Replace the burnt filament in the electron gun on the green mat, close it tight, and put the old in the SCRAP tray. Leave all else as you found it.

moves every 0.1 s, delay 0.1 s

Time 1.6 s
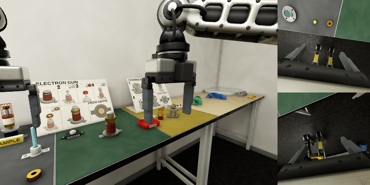C509 R517527319500600500588500547110e582490291 L428531309500600500588500547110e411491241 E471509

hold
R500498500 L500498500
R500493500e500493500 L500493500e500493500
R500485500e500485500 L500485500e500484500
R500479500e500480500 L500479500e500480500
R500475500e499478499 L500475500e501479501
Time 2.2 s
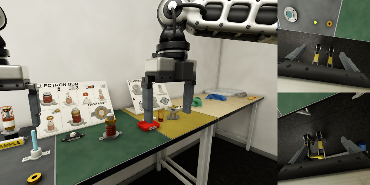C509 R517527319500600500588500547110e581491291 L428530309500600500588500547110e411492241 E471510

R500476500e499478499 L500476500e501479501
R500479500e500479500 L500479500e500479500
R500480500e500479500 L500479500e500479500
R500480500e500480500 L500480500e500479500
R500479500e500480500 L500480500e500480500
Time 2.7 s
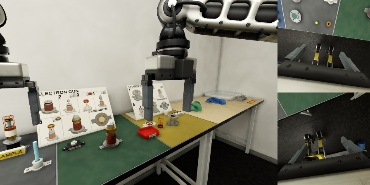C509 R517526319500600500588500547110e581491291 L428529309500600500588500547110e412492241 E471509

R500480500e500480500 L500480500e500480500
R500481500e500480500 L500481500e500480500
R500481500e500480500 L500481500e500480500
R500482500e501481500 L500482500e499480500
R500487500e502482501 L500487500e498481499
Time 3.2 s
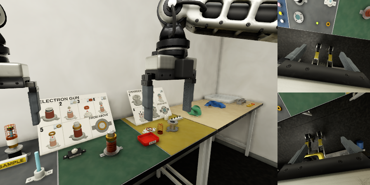C509 R517526319500600500588500547110e581490291 L428529309500600500588500547110e412491241 E471509

R500494500 L500494500
hold
hold
hold
hold
hold
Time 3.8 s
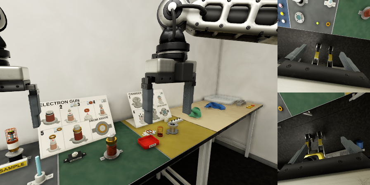C509 R517527319500600500588500547110e582490291 L428531309500600500588500547110e411491241 E471509

B501500495
B502500484
B504500470
R501500500 L501500501 B506500457
B507500446
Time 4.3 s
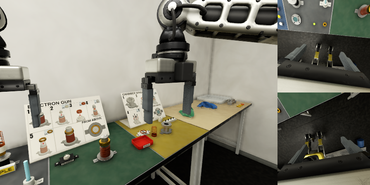C509 R517527319500600500588500547110e580490292 L428531309500600500588500547110e411491239 E471509

R501500500 B508499437
R501500500 B509499431
L501500501 B509499428
B509500427
B509500428
